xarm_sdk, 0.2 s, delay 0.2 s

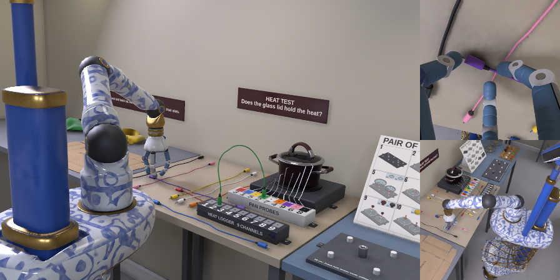R 537 183 30, -1 -4 -100, -18 -98 4, 40, tips 0 -47 147, 16 9 146, -16 9 146. Base. Camera -822 -814 590, 84 48 -24, 50 -87 4
arm.set_servo_cartesian([536.7, 183.5, 29.6, 177.7, 0.0, -10.5])
arm.set_gripper_position(241)
arm.move_thumb(0.0, -46.8, 146.7)
arm.move_index(16.4, 9.4, 146.3)
arm.move_middle(-16.5, 9.3, 146.4)
base.move(0.0, 0.0, 0.0)

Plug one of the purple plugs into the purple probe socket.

arm.set_servo_cartesian([535.9, 183.8, 16.5, 177.7, -0.1, -10.5])
arm.set_gripper_position(243)
arm.move_thumb(0.0, -46.9, 146.7)
arm.move_index(17.0, 10.0, 146.3)
arm.move_middle(-16.6, 9.2, 146.4)
base.move(-0.1, 0.1, 0.0)
